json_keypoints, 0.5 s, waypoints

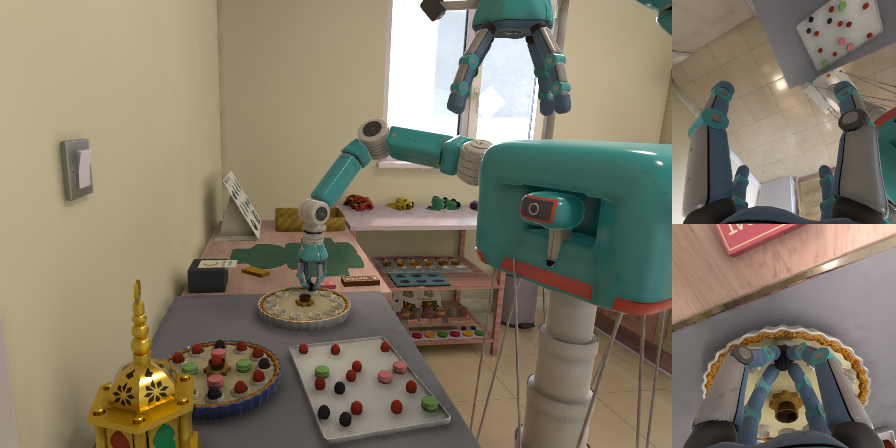R 386 -546 811, 1 0 -100, -8 100 0, 17, tips 0 -15 123, 14 0 124, 0 15 123, -16 0 123. L 523 219 1296, 0 0 -100, 0 -100 0, 126, tips 0 73 123, 73 0 123, 0 -73 123, -73 0 123. Base. Camera 952 605 1272, -47 -85 -21, -88 48 2
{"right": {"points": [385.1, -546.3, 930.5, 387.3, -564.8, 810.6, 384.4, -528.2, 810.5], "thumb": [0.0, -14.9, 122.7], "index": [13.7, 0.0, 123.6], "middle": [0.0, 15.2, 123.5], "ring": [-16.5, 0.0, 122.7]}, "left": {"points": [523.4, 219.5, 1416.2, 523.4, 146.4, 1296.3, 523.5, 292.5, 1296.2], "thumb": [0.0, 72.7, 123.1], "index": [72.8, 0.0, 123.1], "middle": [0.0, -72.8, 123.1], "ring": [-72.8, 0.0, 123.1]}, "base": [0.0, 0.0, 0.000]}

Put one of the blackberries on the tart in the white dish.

{"right": {"points": [384.8, -546.2, 925.1, 386.4, -557.4, 805.2, 384.7, -535.5, 805.1], "index": [11.6, -0.5, 123.0], "middle": [0.0, 13.2, 123.0], "ring": [-15.0, -0.5, 122.7]}, "left": {"points": [523.2, 219.7, 1416.3, 523.1, 146.6, 1296.3, 523.3, 292.7, 1296.3]}}
